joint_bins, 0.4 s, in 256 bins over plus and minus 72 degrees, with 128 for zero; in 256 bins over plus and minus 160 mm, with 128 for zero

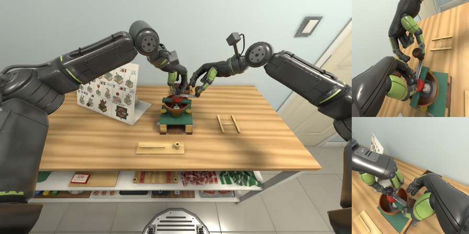R joints 90 46 -75 92 105 -54 37, 540 -81 226, -22 60 -77, 94 34 0, 37, tips 15 21 124, 24 73 125, 6 73 126, -10 41 66, -22 39 59. L joints 99 24 -79 87 89 -70 14, 531 -4 213, -1 1 -100, -64 77 2, 13, tips 17 -34 123, 24 -61 125, 5 -63 125, -10 -40 62, -21 -40 55. Torso joints 408. Base. Head 0 46. Camera 105 0 498, 70 0 -72, 0 -100 0

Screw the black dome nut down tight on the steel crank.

128 128 128 128 128 128 128 96 128 128 128 128 128 128 128 128 128 128 128 128 128 128 128 121 112 141 86 164 101 30 0 126 140 136 129 122 131 128 122 132 128 128 126 128 128 127 127 128 128 128 128 128
